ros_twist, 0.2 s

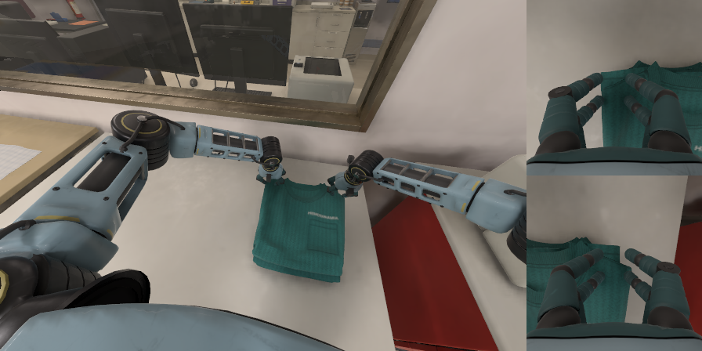R 590 -164 95, 31 2 -95, 7 -100 0, 27, tips 19 -22 131, 19 22 131, -19 22 131, -19 -22 131. L 571 105 103, 31 2 -95, 7 -100 0, 29, tips 18 23 131, 19 -23 132, -19 -23 131, -19 23 131. Base. Head 15 50. Camera 129 20 661, 62 17 -77, 26 -97 0

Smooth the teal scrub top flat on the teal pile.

right_twist: {linear: {x: -0.003, y: -0.003, z: -0.019}, angular: {x: 0.00, y: 0.00, z: 0.00}}
right_gripper: {position: 0.027}
right_thumb: {thumb_x: 0.000, thumb_y: 0.000, thumb_z: 0.000}
right_index: {index_x: 0.000, index_y: 0.000, index_z: 0.000}
right_middle: {middle_x: 0.000, middle_y: 0.000, middle_z: 0.000}
right_ring: {ring_x: 0.000, ring_y: 0.000, ring_z: 0.000}
left_twist: {linear: {x: -0.003, y: -0.004, z: -0.016}, angular: {x: 0.00, y: 0.00, z: 0.00}}
left_gripper: {position: 0.029}
left_thumb: {thumb_x: 0.000, thumb_y: 0.000, thumb_z: 0.000}
left_index: {index_x: 0.000, index_y: 0.000, index_z: 0.000}
left_middle: {middle_x: 0.000, middle_y: 0.000, middle_z: 0.000}
left_ring: {ring_x: 0.000, ring_y: 0.000, ring_z: 0.000}
cmd_vel: {linear: {x: 0.000, y: 0.000}, angular: {z: 0.00}}
head: {pan: 0.00, tilt: 0.00}
